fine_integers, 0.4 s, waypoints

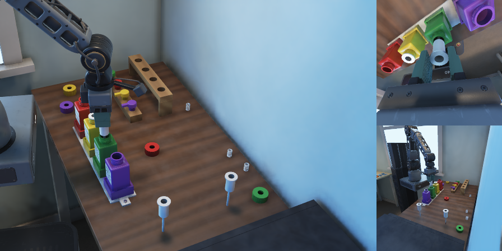R 370 -58 943, 1 -1 -100, -10 -100 1, 31. Base. Camera 338 -1093 1728, 19 76 -62, 98 -21 5
36965,-5828,94258,31271,-1499,201,3062,0,0,0

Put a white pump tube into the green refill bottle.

37166,-5839,93586,31271,-1499,201,2594,2,0,-1
